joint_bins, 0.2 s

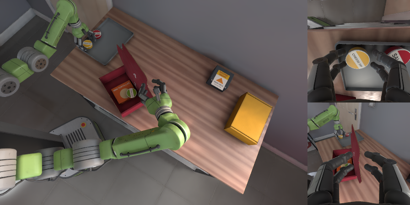R joints 19 31 69 17 119 -140 68, 632 -160 319, 18 85 -49, 98 -15 10, 28, tips 18 -22 146, 18 22 147, -18 22 147, -18 -22 147. L joints 30 3 59 47 65 -143 -126, 510 400 23, 6 -13 -99, 91 42 0, 64, tips 19 40 146, 18 -40 147, -18 -40 147, -18 40 146. Torso joints 672. Base. Camera 470 -377 947, 21 23 -95, 86 -51 7

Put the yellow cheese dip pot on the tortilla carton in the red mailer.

128 128 128 128 128 128 128 57 128 128 128 128 128 128 128 128 128 128 128 128 128 128 128 128 128 128 128 127 128 127 128 128 129 128 128 128 128 128 127 128 128 128 128 128
